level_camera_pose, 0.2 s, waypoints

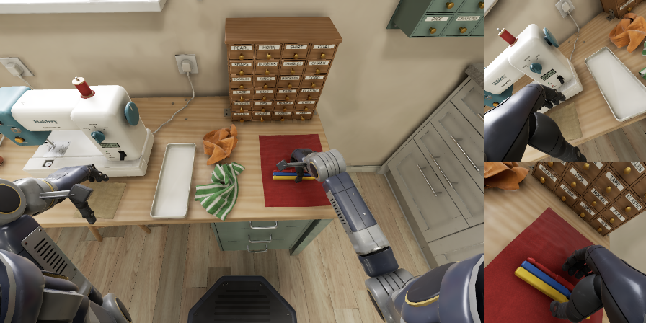R 190 644 406, 0 100 0, -2 0 100, 54, tips 15 13 124, 21 81 126, 4 81 125, -12 82 122, -28 84 109. L -355 479 227, 0 100 0, 14 0 -99, 96, tips 15 8 124, 21 -103 125, 4 -104 125, -12 -104 122, -28 -102 103. Base. Head 0 55. Camera 903, 0 82 57, 100 0 0
R548661351500600500498500600054t500500500i500500500m500500500r500500500l500500500 L411620307500600500514500401096t500500500i500500500m500500500r500500500l500500500 B500500500 E500500

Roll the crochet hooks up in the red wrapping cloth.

R547658351500600500498500600054 L418621307500600500511500401079t500490502i500505501m500504500r500503500l500502501
